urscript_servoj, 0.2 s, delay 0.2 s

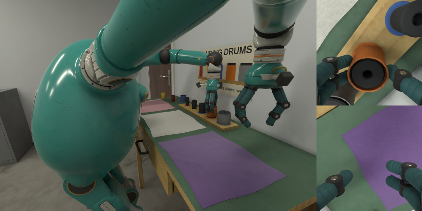R joints 111 102 -91 117 -74 84 61, 394 -379 1000, -1 0 -100, -91 42 1, 44, tips 0 -31 145, 12 30 147, -12 30 147. L joints 110 25 -83 72 -82 82 105, 513 -53 925, 1 -2 -100, 81 58 -1, 42, tips 0 30 145, 12 -30 146, -12 -29 146. Torso joints 451. Base. Camera 28 -640 1160, 31 91 -28, 94 -33 -5
servoj([1.9323, 1.7774, -1.5937, 2.0368, -1.2914, 1.4663, 1.0668]) # right
rq_move(165) # right
set_thumb([0.000, -0.031, 0.145]) # right
set_index([0.012, 0.030, 0.147]) # right
set_middle([-0.012, 0.030, 0.147]) # right
servoj([1.9156, 0.4428, -1.4504, 1.2568, -1.4324, 1.4292, 1.8250]) # left
rq_move(170) # left
set_thumb([0.000, 0.030, 0.145]) # left
set_index([0.012, -0.030, 0.146]) # left
set_middle([-0.012, -0.029, 0.146]) # left
set_torso([0.451])
set_base([0.000, 0.000, 0.0000])

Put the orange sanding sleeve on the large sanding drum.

rq_move(166) # right
set_index([0.012, 0.030, 0.146]) # right
servoj([1.9113, 0.4412, -1.4529, 1.2568, -1.4361, 1.4246, 1.8253]) # left
rq_move(174) # left
set_middle([-0.012, -0.030, 0.146]) # left
